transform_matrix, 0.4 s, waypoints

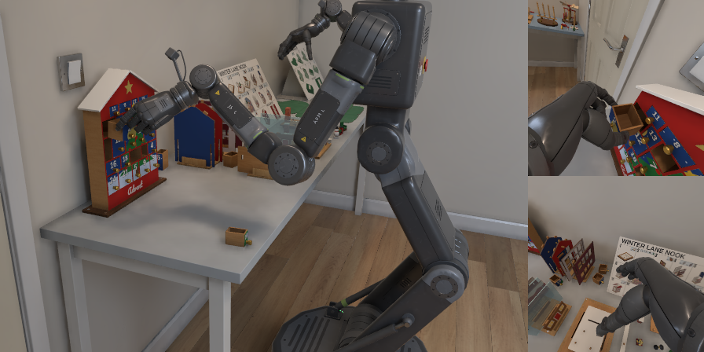R 382 -461 337, 0 50 -86, 100 0 0, 96, tips 15 -12 123, 21 106 124, 4 106 125, -13 107 122, -28 104 102. L 569 340 245, 79 -7 -61, -8 -100 0, 30, tips 15 -16 124, 15 -77 125, 6 -45 63, -10 -43 55, -22 -42 51. Base. Camera -179 1388 587, 32 -88 -35, -94 -35 3
right matrix: -0.002 1.000 -0.002 0.382 0.865 0.003 0.502 -0.461 0.502 -0.001 -0.865 0.337; gripper: 0.096; thumb: 0.015 -0.012 0.123; index: 0.021 0.106 0.124; middle: 0.004 0.106 0.125; ring: -0.013 0.107 0.122; little: -0.028 0.104 0.102
left matrix: 0.611 -0.083 0.787 0.569 -0.052 -0.997 -0.065 0.340 0.790 -0.001 -0.613 0.245; gripper: 0.030; thumb: 0.015 -0.016 0.124; index: 0.015 -0.077 0.125; middle: 0.006 -0.045 0.063; ring: -0.010 -0.043 0.055; little: -0.022 -0.042 0.051
base: 0.000 0.000 0.000

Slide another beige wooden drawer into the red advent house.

right matrix: -0.001 1.000 -0.003 0.382 0.865 0.003 0.503 -0.461 0.503 -0.002 -0.865 0.337
left matrix: 0.604 -0.084 0.793 0.575 -0.045 -0.996 -0.071 0.340 0.796 0.008 -0.605 0.244; gripper: 0.015; thumb: 0.018 -0.043 0.118; index: 0.018 -0.050 0.119; ring: -0.010 -0.044 0.055
